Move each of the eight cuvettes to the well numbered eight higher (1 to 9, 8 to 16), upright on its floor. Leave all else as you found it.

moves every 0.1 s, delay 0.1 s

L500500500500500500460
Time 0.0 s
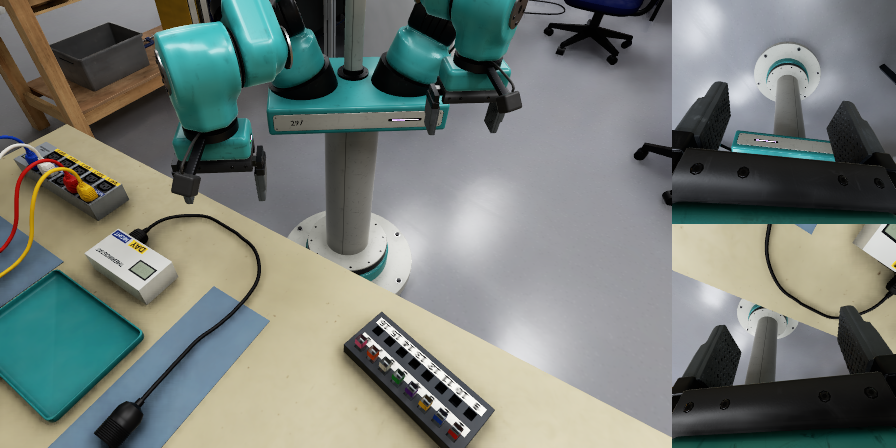C547 R455613365499600500400499493094 L550607399500600499400500493094

L500501494499501501460
L499502486497503501460
L498505475494506502460
L497507464493509503460
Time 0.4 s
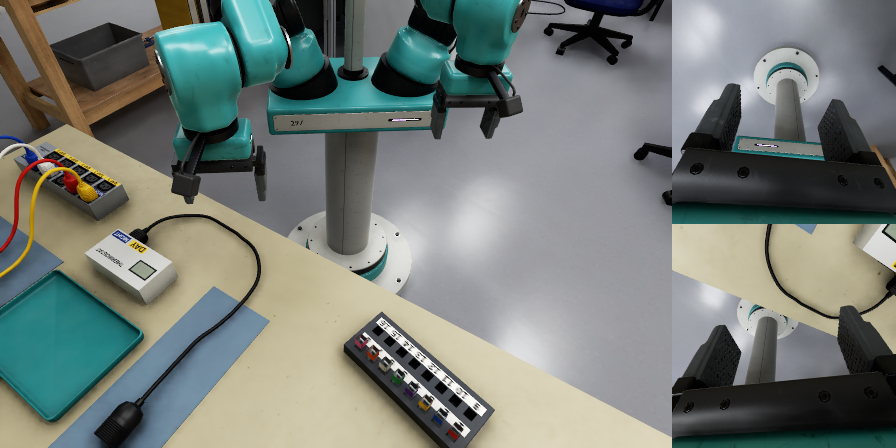C547 R455613365499600500400499493094 L549608395498600496400498497070

L497508457492510503460
L497508454490510503460
L498508454490510504467
L498509454490510504500
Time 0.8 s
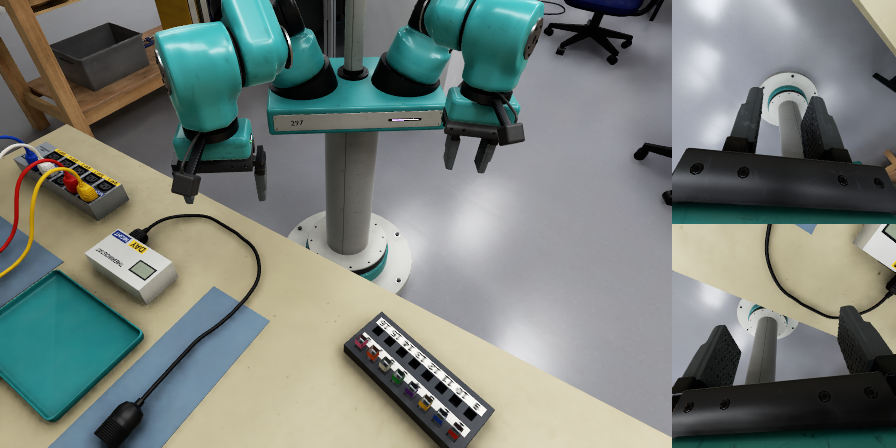C547 R455613365499600500400499493094 L548611376492598484401494512034

L497509454490510504500
L497509454490510503500
L498510454490510503500
L497510455490510504500
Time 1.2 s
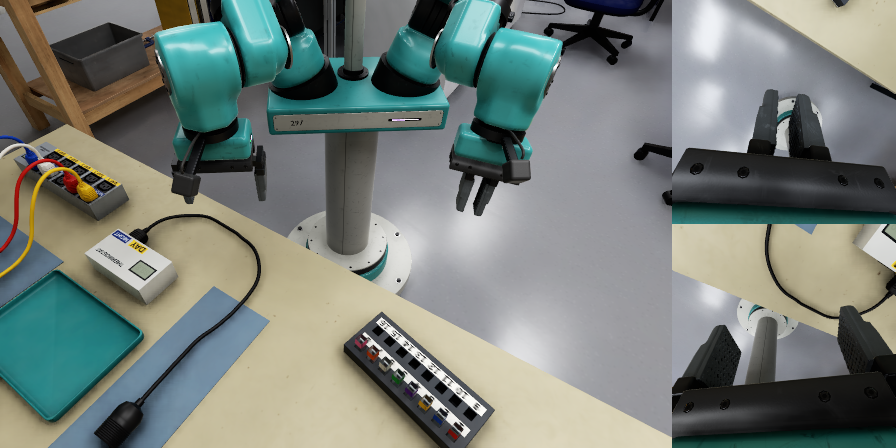C547 R455613365499600500400499493094 L546615356484595473404492528015

L497510455490511504500
L497511454490511504500
L497511455490511504500
L498511455490511504500
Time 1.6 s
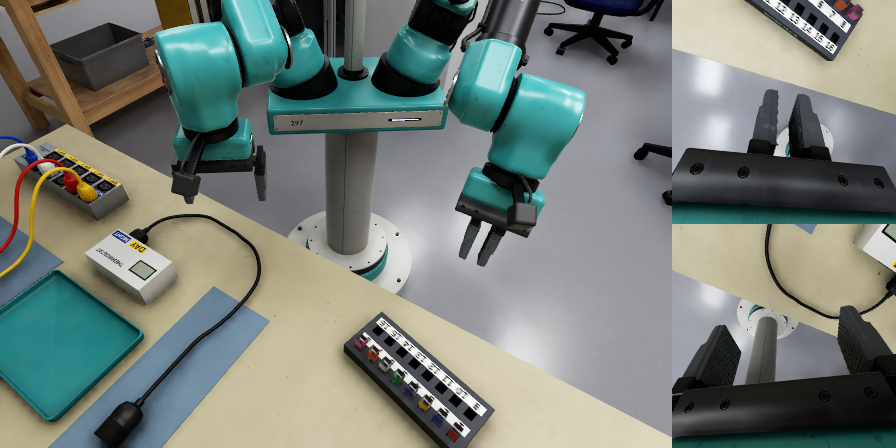C547 R455613365499600500400499493094 L545620336473589463411491545015

L497512455490510503500
L497513456490510504500
L497515457490510504500
L498516457490510504500
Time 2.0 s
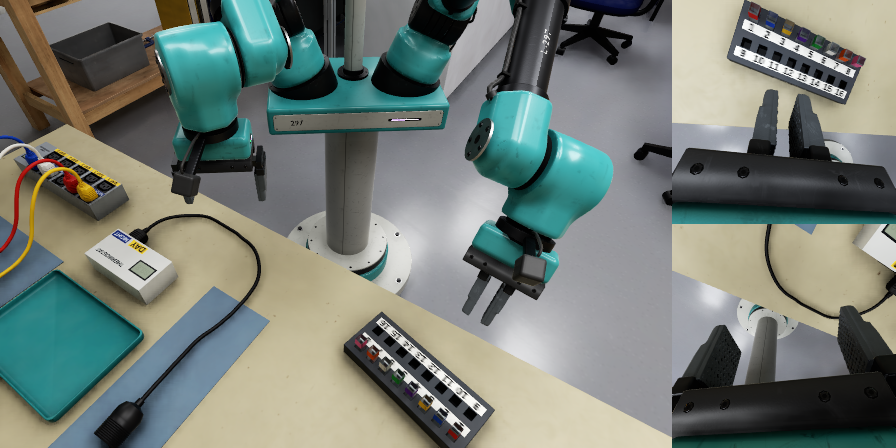C547 R455613365499600500400499493094 L543625317461581456420494559015

L498517460490510504500
L498518465491509504500
L498517475493507503500
L499515485495505502500
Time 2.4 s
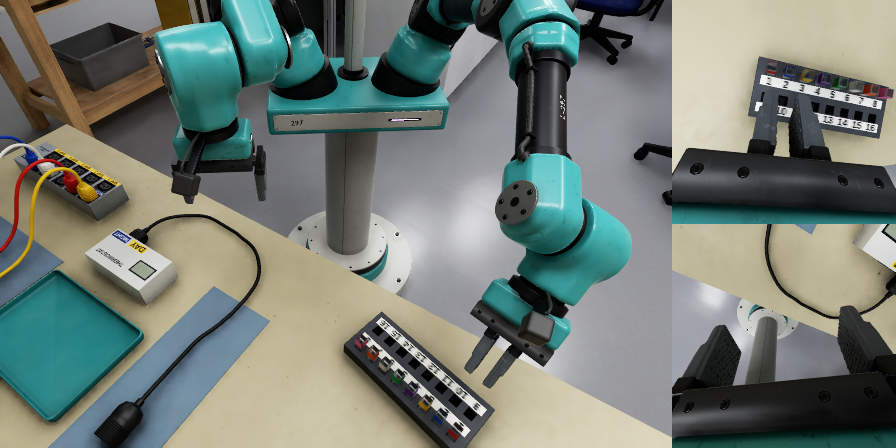C547 R455613365499600500400499493094 L542633301451573452429499570015

L500508494497503501500
hold
L500501500
hold
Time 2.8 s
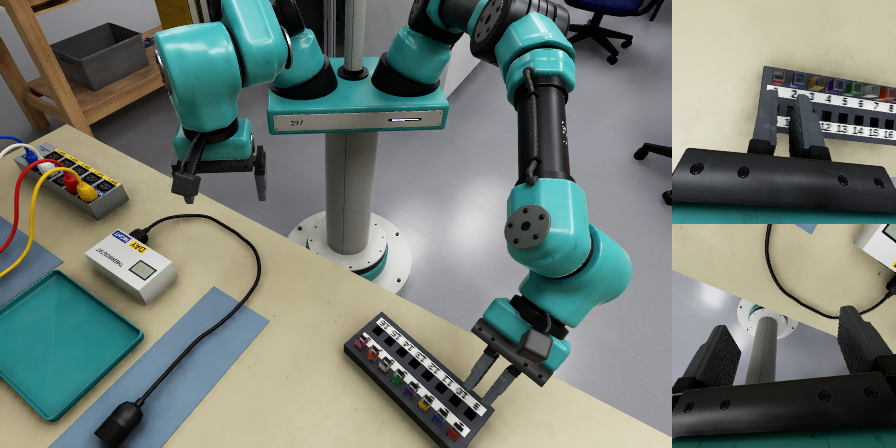C547 R455613365499600500400499493094 L542636298448571452432500573015

L500500500
L499500498499500501500
L496500495
L493502491499499501500
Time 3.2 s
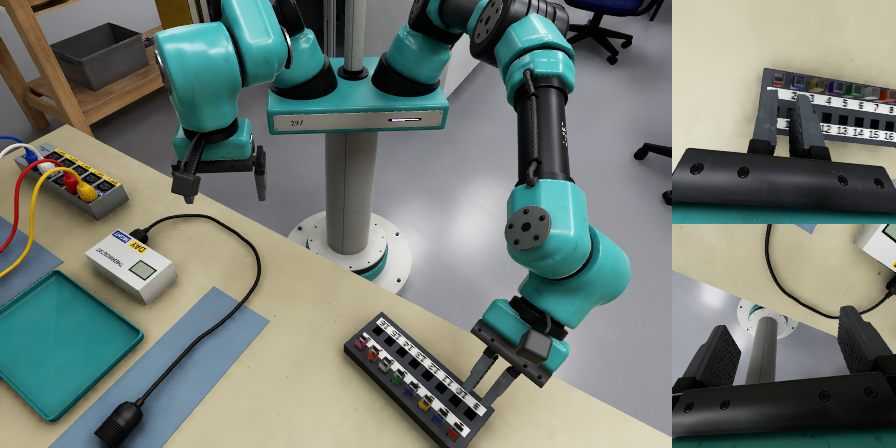C547 R455613365499600500400499493094 L542637298448570451432500573015

L490502487
L490504486499499501500
L490503486498500501500
L492504489
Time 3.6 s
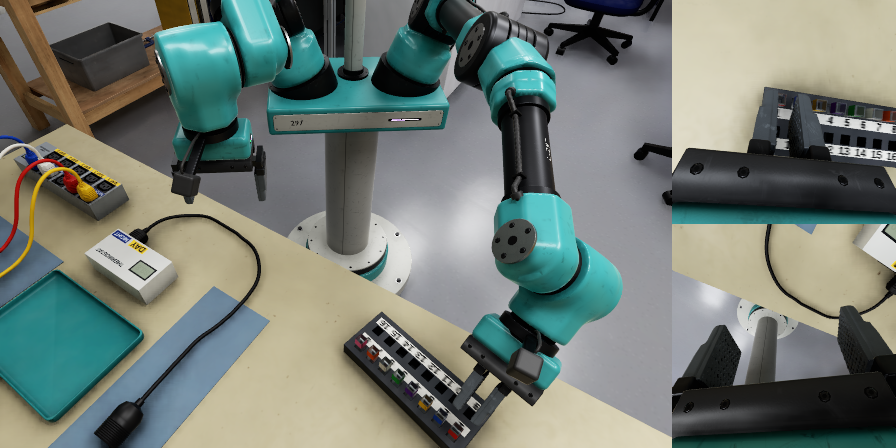C547 R455613365499600500400499493094 L538638293447569450431500572015

L494505494
L497505497
L499505498
L500505499
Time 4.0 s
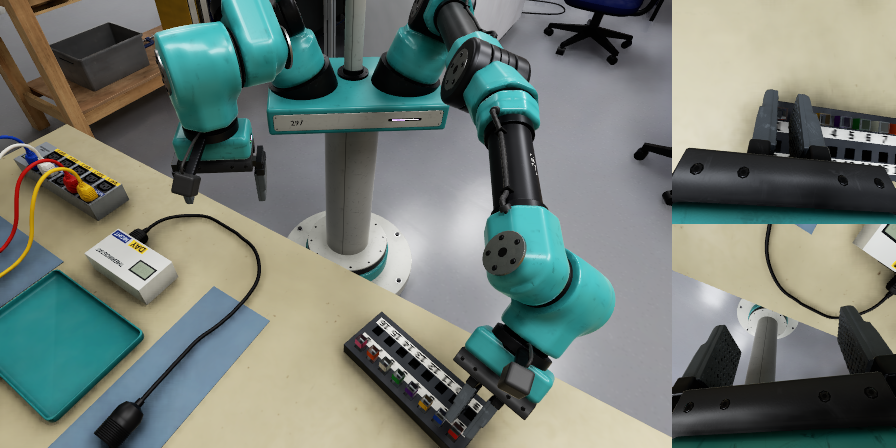C547 R455613365499600500400499493094 L536640290447568449431501573015

L500504500
hold
hold
hold
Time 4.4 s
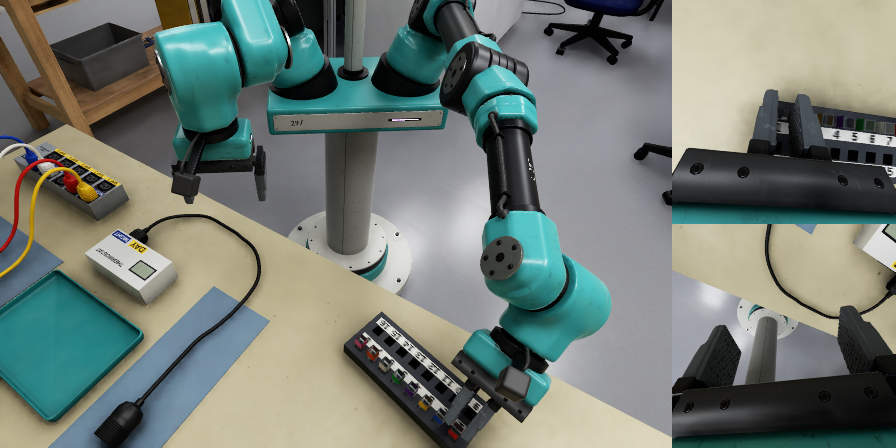C547 R455613365499600500400499493094 L536641290447568449431501573015

L500501500
L500503500
L500505500
L500505500
L500505500
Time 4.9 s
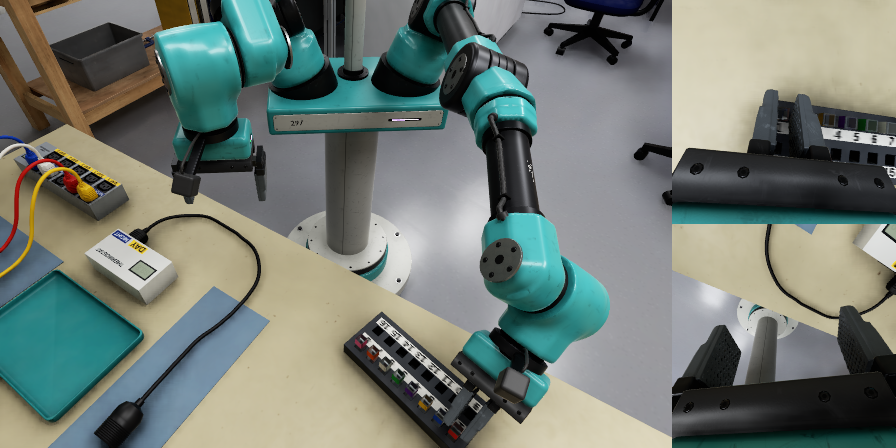C547 R455613365499600500400499493094 L536642290447568449431501573015

L500504500
L500504500
L500505500
hold
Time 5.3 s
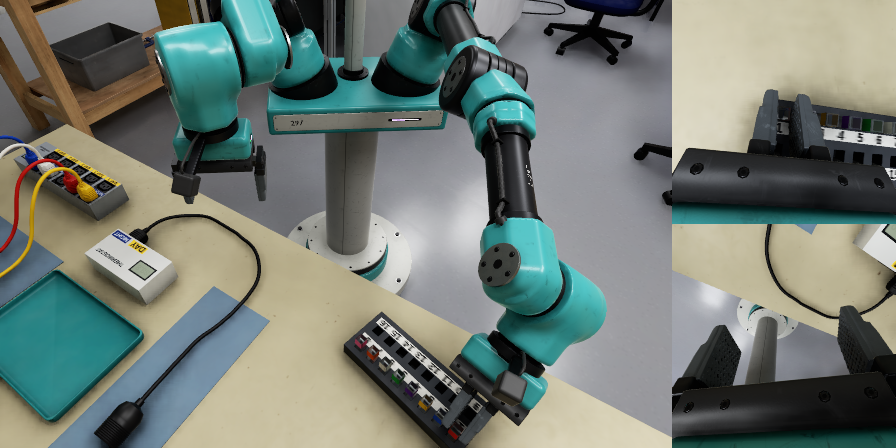C547 R455613365499600500400499493094 L535644290447568449431501573015

hold
L500500500500500500485
hold
hold
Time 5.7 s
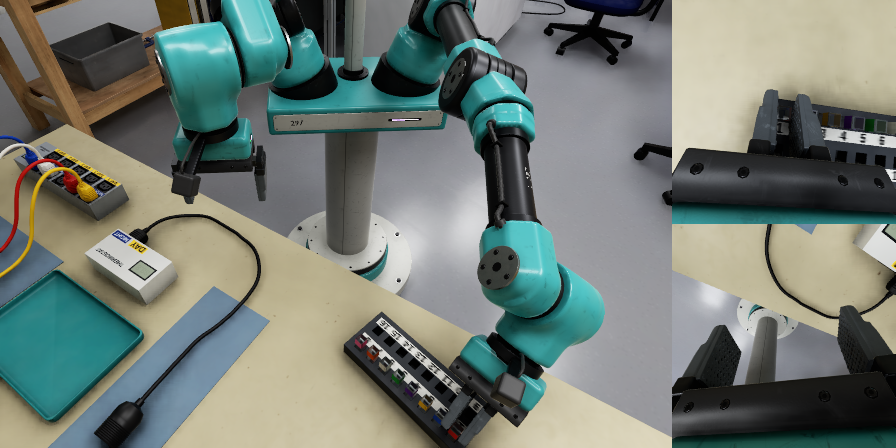C547 R455613365499600500400499493094 L536645290447568449431501573014

hold
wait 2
L501496500
L501491500
L500485499
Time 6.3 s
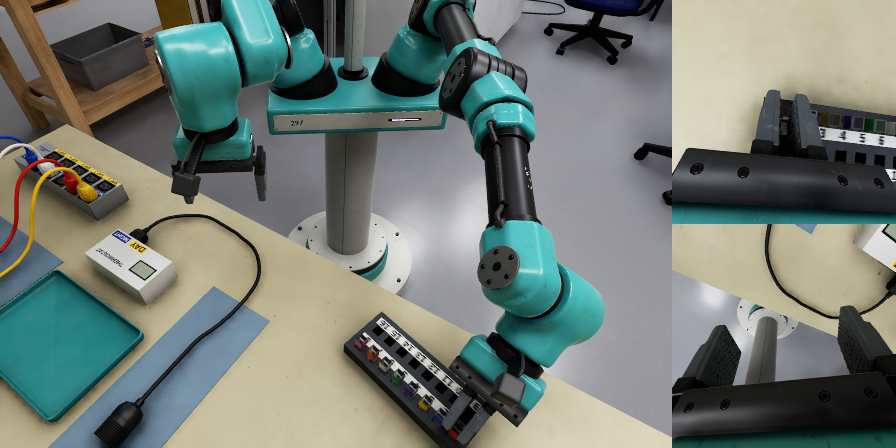C547 R455613365499600500400499493094 L536644290447568449431501573012

L501483500
L504487505497500500500
L508493511494500501500
L512497515493500501500
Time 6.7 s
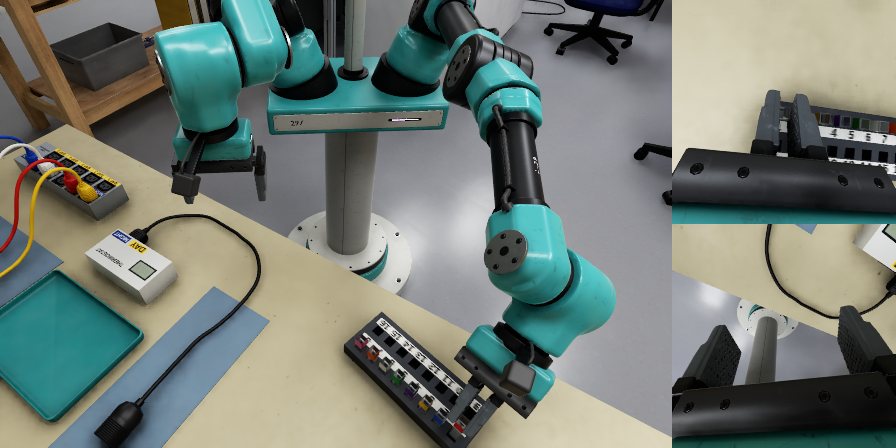C547 R455613365499600500400499493094 L536639291447567448431502573012

L514500517492500500500
L513502514493500500500
L508504509496500500500
L503504504498500500500
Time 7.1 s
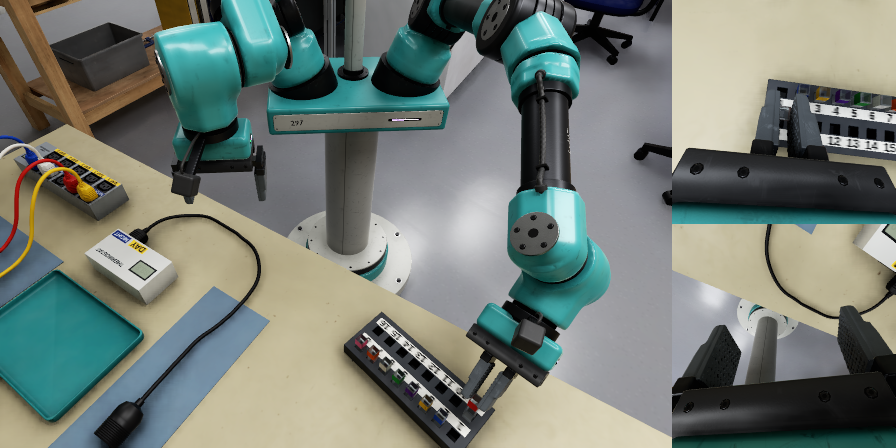C547 R455613365499600500400499493094 L542638297447560440431510572012

hold
hold
hold
L499501500501500499500
